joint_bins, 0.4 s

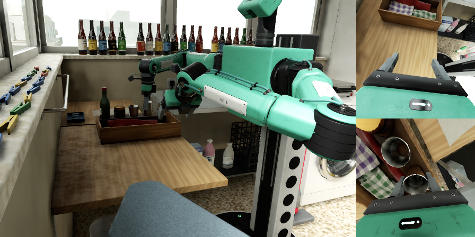R joints 92 88 -95 126 -92 87 -117, 412 -436 97, 0 0 -100, -42 -91 0, 55. L joints 77 54 -71 122 109 -61 -30, 475 87 198, -4 -71 -71, -100 6 0, 89. Torso joints 591. Camera 828 925 450, -38 -88 -28, -92 39 3

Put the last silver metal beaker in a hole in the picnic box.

124 128 126 127 124 123 128 119 128 128 128 128 128 128 128 207 128
